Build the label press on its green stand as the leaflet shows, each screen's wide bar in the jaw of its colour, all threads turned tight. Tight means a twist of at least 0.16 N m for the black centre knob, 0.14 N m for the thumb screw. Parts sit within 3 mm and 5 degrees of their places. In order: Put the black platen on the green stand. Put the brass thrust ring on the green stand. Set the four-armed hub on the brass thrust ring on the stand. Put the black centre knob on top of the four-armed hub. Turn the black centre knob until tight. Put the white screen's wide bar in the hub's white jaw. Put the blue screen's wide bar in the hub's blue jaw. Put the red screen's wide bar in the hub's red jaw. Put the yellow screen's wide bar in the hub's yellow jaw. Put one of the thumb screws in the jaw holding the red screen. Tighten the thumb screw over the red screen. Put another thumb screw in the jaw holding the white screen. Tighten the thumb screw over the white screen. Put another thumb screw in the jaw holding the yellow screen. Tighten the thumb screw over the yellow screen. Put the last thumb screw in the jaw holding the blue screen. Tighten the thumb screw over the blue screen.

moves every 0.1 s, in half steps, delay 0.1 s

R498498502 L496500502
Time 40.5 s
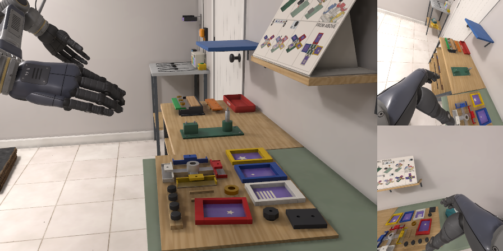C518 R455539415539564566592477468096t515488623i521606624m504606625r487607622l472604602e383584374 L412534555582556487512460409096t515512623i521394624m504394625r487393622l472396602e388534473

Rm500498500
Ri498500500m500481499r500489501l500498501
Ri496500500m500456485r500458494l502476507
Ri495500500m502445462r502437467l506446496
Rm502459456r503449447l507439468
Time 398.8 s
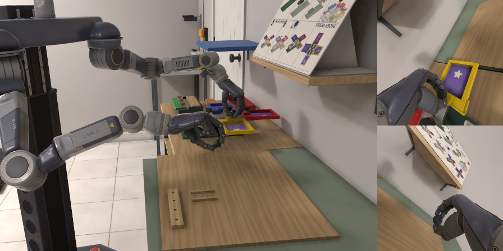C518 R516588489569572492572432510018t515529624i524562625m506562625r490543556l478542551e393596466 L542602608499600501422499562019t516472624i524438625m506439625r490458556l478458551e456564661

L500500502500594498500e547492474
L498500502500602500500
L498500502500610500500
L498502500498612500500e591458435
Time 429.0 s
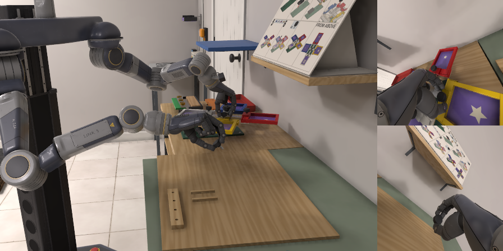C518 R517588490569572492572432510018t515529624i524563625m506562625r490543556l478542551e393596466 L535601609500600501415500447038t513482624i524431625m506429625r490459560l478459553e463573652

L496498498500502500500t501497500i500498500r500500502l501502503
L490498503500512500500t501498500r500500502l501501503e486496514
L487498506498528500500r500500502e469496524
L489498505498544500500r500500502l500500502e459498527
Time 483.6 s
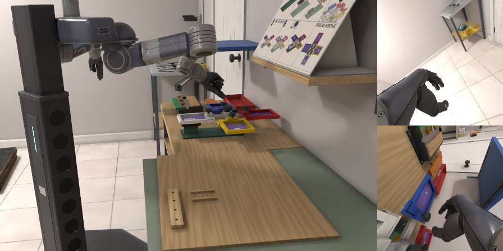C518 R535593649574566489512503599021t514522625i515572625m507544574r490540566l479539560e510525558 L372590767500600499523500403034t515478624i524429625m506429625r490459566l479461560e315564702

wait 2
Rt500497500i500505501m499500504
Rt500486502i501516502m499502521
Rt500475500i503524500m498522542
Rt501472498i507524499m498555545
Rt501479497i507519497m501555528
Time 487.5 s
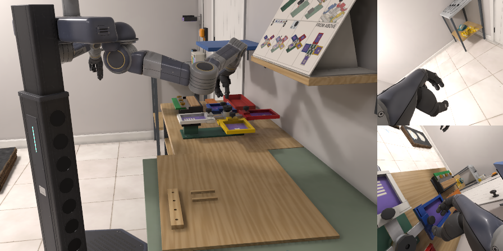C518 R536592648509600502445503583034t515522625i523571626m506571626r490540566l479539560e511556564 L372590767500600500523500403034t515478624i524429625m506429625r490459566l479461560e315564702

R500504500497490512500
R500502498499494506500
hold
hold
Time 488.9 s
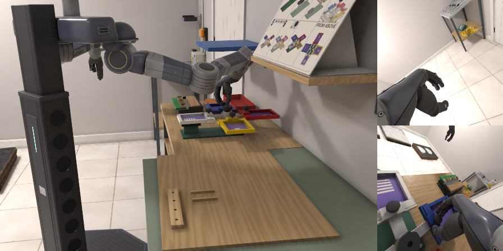C518 R536601648500600500438500579025t515526625i523566626m506566626r490540566l479539560e511558568 L372590767500600499523500403034t515478624i524429625m506429625r490459566l479461560e315564702

Rt500505500i500499500m500494500
Ri500500499m500499499
Rt500504499i500495498m500497498
Rt500508497i499491498m500495497r500500498l500501498
Rt500508497r500500497l501500497
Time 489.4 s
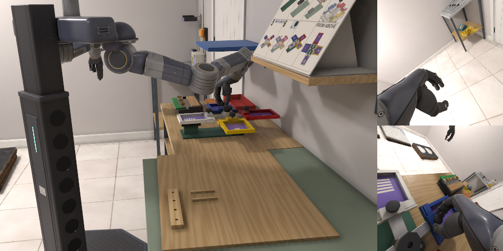C518 R536601649500600500438500579020t516529625i524564626m506564626r490540566l479539560e511558568 L372590767500600499523500403034t515478624i524429625m506429625r490459566l479461560e315564702

Rm500494498l501500497
Rt501509498r500500497l501500497
R500498496500518500500r500500497
R500500496500558500500t501511497l500500498e488510447
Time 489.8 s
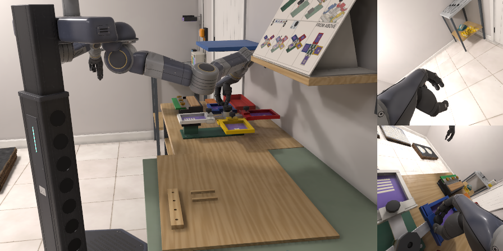C518 R536601649500600500440500580019t515529624i524562626m506563625r490540562l480539556e511559567 L372590768500600499523499403034t515478624i524429625m506429625r490459566l479461560e315564702

R500500496500588500500t502513497i499493498m500494498r500500497l500500498
R498498496500598500500l500500498
R498498496500596500500i499492498r500501497l500501498e483494444
R498500496502590500500m500493497e487494459
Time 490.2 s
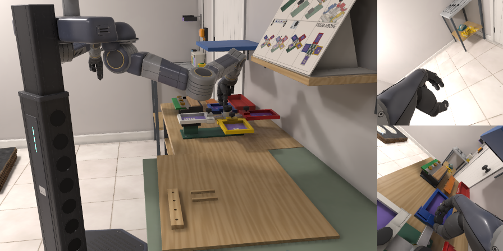C518 R536601648499600499498501600018t514530624i524562626m506563626r491540559l479539553e507560552 L372590767500600500523500403034t515478624i524429625m506429625r490459566l479461560e315564702

R498500498502586500500l500501499
R498500498500586500500t503512497r499501499l500501499
R498498498500586500500
R498500498500588500500
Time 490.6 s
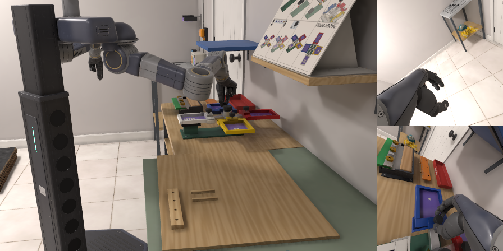C518 R536601648499600500558501581018t515530624i525562626m507563626r490541557l479541552e506559551 L372590767500600499523500403034t515478624i524429625m506429625r490459566l479461560e315564702

R498500498500594500500i498492497r500501499l500501499
R498500498500600500500
R500500498500602500500e522500594
R500498498500580498500t501506498i499496499m500497499
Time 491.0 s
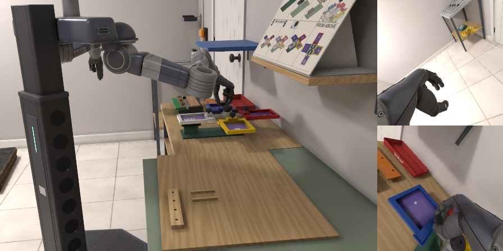C518 R535601648499600501597501523018t515529624i524562626m507563625r490542556l478542551e510560565 L372590767500600500523500403034t515478624i524429625m506429625r490459566l479461560e315564702

R500498498500542498500t500501500i500500501m500500501l500499501
R500498498500506500500t500499500i500502500m500502500
R500498498500482500500t501498500i500503500m500503500
R500500498500456500500t501497500i500504500m500504500r500499500
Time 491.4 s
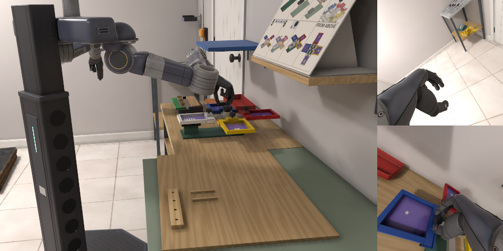C518 R536601648500600501600500499022t515527625i524564626m507565626r490542556l478541551e511560569 L372590767500600499523500403034t515478624i524429625m506429625r490459566l479461560e315564702

R500500498498428502500t500495500i500507500m500505500r500499502l501500502e490492435
R498500496500410502500t500498500i500505500r500497503l500500503
R500498496502404500500i499503499r500499506l500499503e479496426
R500498498502406500500l501497503
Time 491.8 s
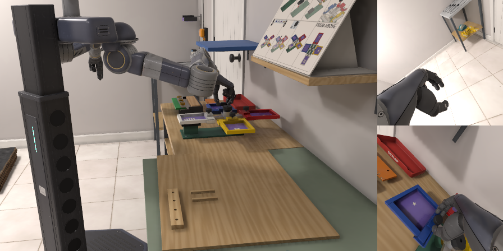C518 R535601648499600500586501551031t515524625i524570626m507570626r490540559l478541554e508559554 L372590767500600499523500403034t515478624i524429625m506429625r490459566l479461560e315564702

R500498498502412500500i500499500r500500503l501498503e489484463
R500498498502414500500r500500502l501499503
R502498498502416500500r500500502
R502500498502416500500r500500502
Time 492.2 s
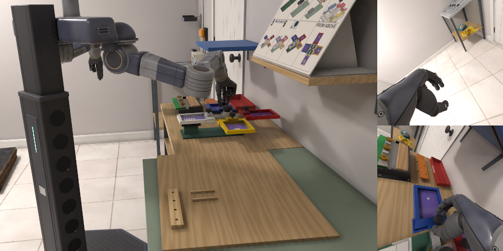C518 R536601648499600499536501593030t515524625i524569626m507570626r490540563l479538557e506558549 L372590767500600499523500403034t515478624i524429625m506429625r490459566l479461560e315564702

R500500498500412500500r500500502l500500501
R500498500500406500500t500504500i500495500m500496500r500500502l500501502e519500558
R498498500500402500500t500505500i500493500m500494500
R498498500502408500500t500505500i500493500m500494500
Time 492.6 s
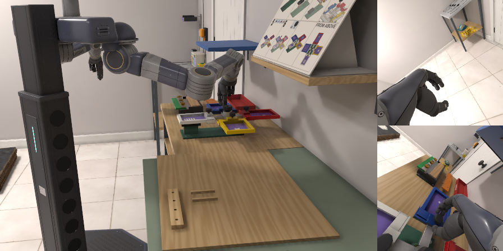C518 R536601648499600499470501595026t515526625i524567626m507568626r490540566l479539559e510559561 L372590767500600500523500403034t515478624i524429625m506429625r490459566l479461560e315564702

R498498500502440500500t500505500i499498500m500494500
R500498498500476498500t500500499i499500499m500497499
Rt500505498i499495498r500500499l500500499
Rt500510497i499492498m499496498r500500497l500500497
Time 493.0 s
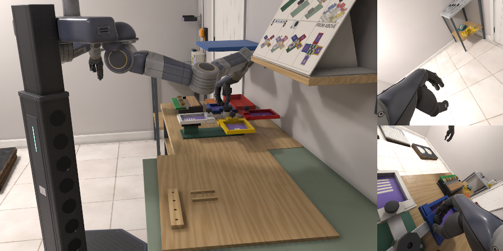C518 R536601649500600500438500578021t516528625i524564626m507563626r490540566l479539560e511558568 L372590768500600499523500403034t515478624i524429625m506429625r490459566l479461560e315564702

R500498496500506500500l501500497
R500500496500538500500r500500497e493504463
R502500496500576500500m500496498r500500497l501501498
R500498496500594500500t501510498i499493498m500496498r500500497l500500498e479508424
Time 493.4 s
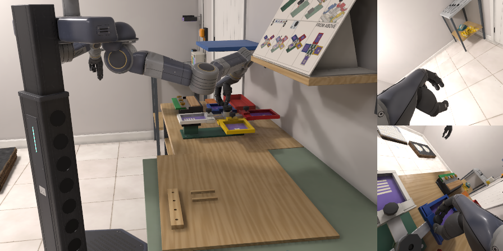C518 R536601649500600499454501589019t514529624i524563626m506563625r490540563l479539557e510559561 L372590768500600499523499403034t515478624i524429625m506429625r490459566l479461560e315565702

R500498496500598500500t503511498i499492498m500494498r500500497l500500498
R500498496502594500500t503512497m500493497r500500497l500500498
R500500498502588498500l500501498
R498500498500584498500i498491497r500501497l500501498
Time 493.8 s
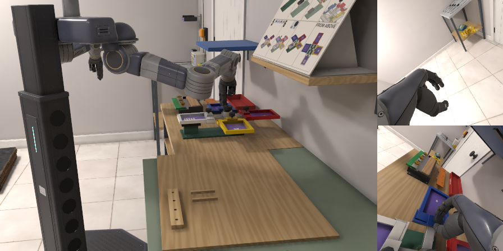C518 R536601648499600500523501597018t514530624i524563626m506563625r490540559l479540554e506557549 L372590767500600499523500403034t515478624i524429625m506429625r490459566l479461560e315565702

R498498496500584500500
R500498496500586500500t503511497l500501498
R500500498500592500500r499501499
R500500498500598500500
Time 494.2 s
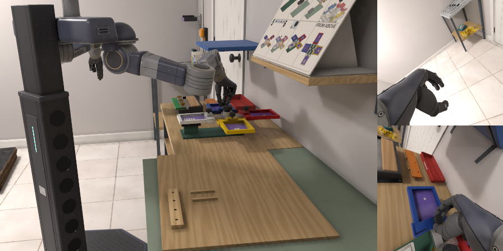C518 R536601648499600500576501565018t515530624i524563626m506563625r490541557l478541552e508556554 L372590767500600499523500403034t515478624i524429625m506429625r490459566l479461560e315565702

R500498496500600500500
R500498496500594498500t502509497i499493498m500496498r500501500e519500586
R500498498500562498500t500503499i500498499m500499499
Rt500499500i500501500m500501500r500499500
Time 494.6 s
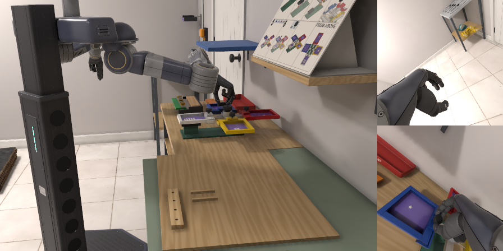C518 R536601648500600500600500502018t515529624i524563626m506563625r490542556l478541551e512557569 L372590768500600499523500403034t515478624i524429625m506429625r490459566l479461560e315564702

R498498496500494500500t500498500i500503500m500502500r500499500
R498498496500472500500t500497500i500504500m500504500
R498500498500442502500t500496500i500504500m500505500
R498500498500416502500t500497500i499505500r500499504l500499504e485494423
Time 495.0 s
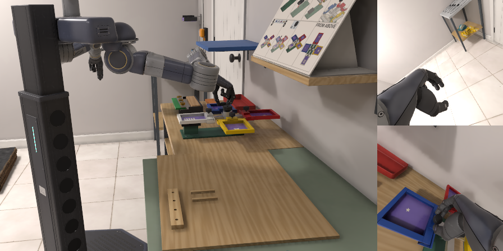C518 R536601648500600500599500512025t514526624i525566626m506566625r490541557l478541551e511557564 L372590767500600499523500403034t515478624i524429625m506429625r490459566l479461560e315564702

R500500498500404500500i499503500l500499503
R500498496502404500500t501500500r500499507l501498506
R500498498502410500500e484490452
R500498498502416500500r500501503l501499504e493482475
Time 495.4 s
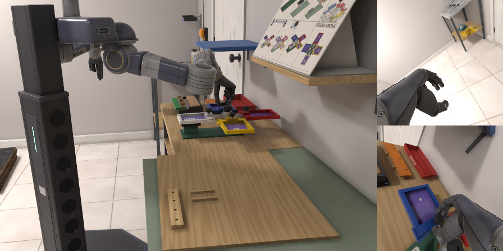C518 R535601648499600499569501572030t515524624i524570626m506569625r490540562l479539556e507555550 L372590767500600499523500403034t515478624i524429625m506429625r490459566l479461560e315565702

R502498498502420500500r500500502l500500502
R502498498502420500500r500500502
R500500498500418500500l500500501
R500500500500412500500
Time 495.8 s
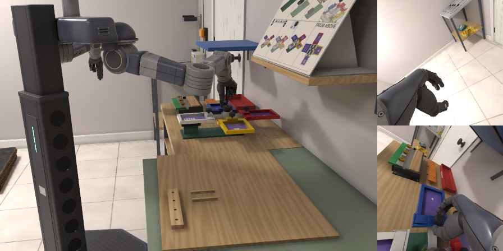C518 R536601648499600499516501599030t515524624i524570626m506569625r490540566l479539559e507557551 L372590767500600500523500403034t515478624i524429625m506429625r490459566l479461560e315564702

R498500500500406500500t500504500i500494499m500496500e520506564
R498498500502404500500
R498496500502414500500t500504500i500494500m500496500
R498498498500450500500t500504500i500501500m500501500
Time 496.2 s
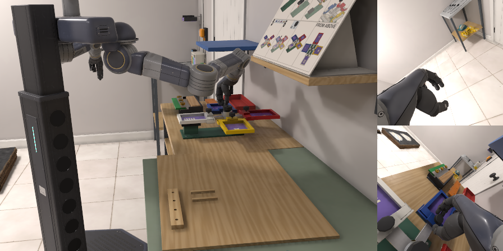C518 R536601648499600500450500586023t515528624i524565625m506566625r490540566l479539560e511557566 L372590767500600500523500403034t515478624i524429625m506429625r490459566l479461560e315564702

Rt500499500i500501500m500501500
Rt500504499i500499499m500498499r500500499
Rt500508498i499495499m500495499r500500497l500500498
Rt500510498m500494499r500500498l501500498
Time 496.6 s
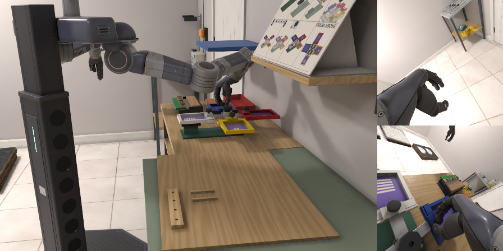C518 R536601648499600500438500579021t515529624i524565625m506566625r490540566l479539559e512557568 L372590767500600500523500403034t515478624i524429625m506429625r490459566l479461560e315564702

Rt500504499i500499500m500498499
Rt500496500i500505500m500504500r500500501l500500501
Rt500493500i500507500m500506500r500500502
Rt500492500i500507500m500506500l500500502
Rt500495500m500503500
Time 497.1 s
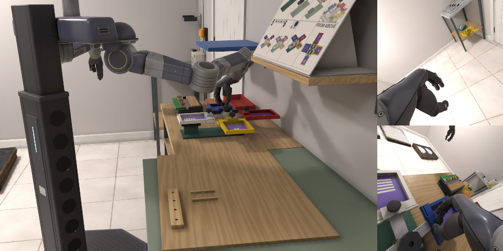C518 R536601648500600499438500579029t515525624i523569625m507569625r490540565l479539559e512557568 L372590767500600499523500403034t515478624i524429625m506429625r490459566l479461560e315564702

Ri500501500
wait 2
R500500498
R502500500t500504500i500496500m500496500
hold
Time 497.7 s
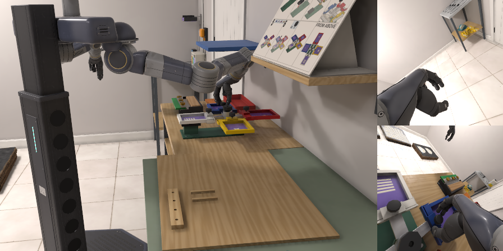C518 R536601648500600499438500579034t515522624i523571625m507571625r490540566l479539560e512557568 L372590767500600499523500403034t515478624i524429625m506429625r490459566l479461560e315564702

Rm500495500
Rt500503500i500497500m500495500
Rt500503500i500497500
Ri500496500m500495500
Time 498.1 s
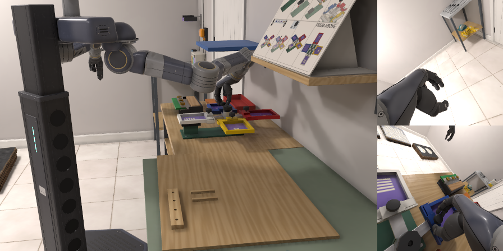C518 R536601648500600499438500579024t515527624i523566625m507565625r490540566l479539560e512557568 L372590767500600499523500403034t515478624i524429625m506429625r490459566l479461560e315564702

Rt500503500i500496500m500501500
R500500496t500503500i500501500m500501500
Rt499500500i500501500m500498499
Rt500504499i500497499m500494498r500501499l500500499
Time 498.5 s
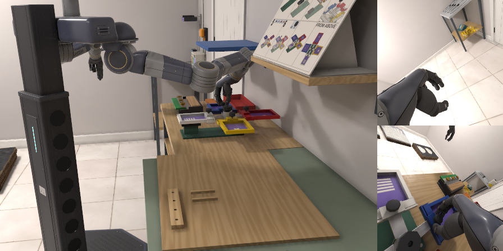C518 R536601648500600499438500579022t515529624i524566625m507565625r490540566l479539560e512557568 L372590767500600499523500403034t515478624i524429625m506429625r490459566l479461560e315564702

Rt501508498i499494499m499493498r500500497l500500497
Rt501510497i499493498m499493497l501500497
Rt501511497m499493498r500500497
Rt501507498i500496499m500495498r500500497l501501497
Rt501506499m500495499
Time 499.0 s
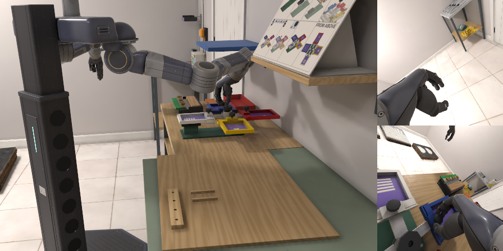C518 R536601648500600499438500579019t515530624i524564625m506564625r490540562l479539557e512557568 L372590767500600499523500403034t515478624i524429625m506429625r490459566l479461560e315564702

Rt501507498r500500497l500500498
Rt501508498m500494498r500500497l500500498
R500500498500512500500t501510497i499495498m500493497l500500498e499496488
R500500496500550500500r500501498l500501498
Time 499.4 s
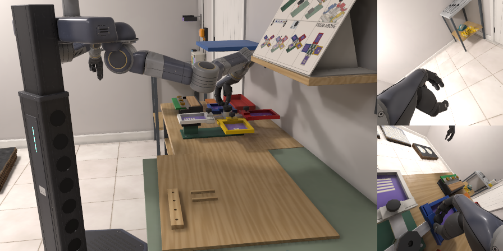C518 R536601648499600499439500579019t515530624i524564625m506564625r490540559l479540553e511556567 L372590767500600499523500403034t515478624i524429625m506429625r490459566l479461560e315564702

R500500496500584498500t501511497i499494499m500493498
R498500496502596500500l500501499e479500424
R498498496502596500500r499501499l500501499
R498500496500592500500
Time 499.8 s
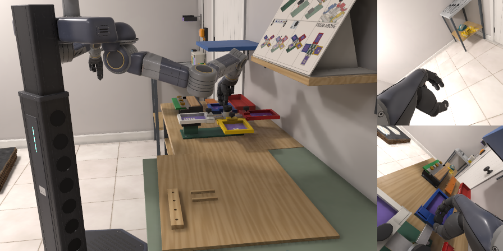C518 R536601648499600499494501600018t514530624i524564625m506564626r490541557l479541552e507556552 L372590767500600500523500403034t515478624i524429625m506429625r490459566l479461560e315564702

R498500498500586500500e489508479
R498500498500584500500m500492497r500501499e494524499
R500500498502584500500
R500500498500588500500
